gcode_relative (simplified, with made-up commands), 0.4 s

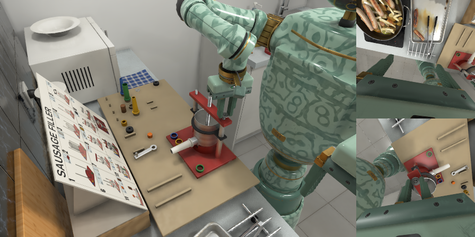R 371 -54 283, 0 0 -100, 97 -23 0, 21. L 477 325 412, 0 0 -100, 0 -100 0, 110. Base. Camera 741 336 730, -35 -65 -67, -88 48 -1

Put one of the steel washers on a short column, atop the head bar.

T1 G91 G1 X-0.4 Y0.0 Z-9.4 A0.0 B0.0 C0.0 S0.0
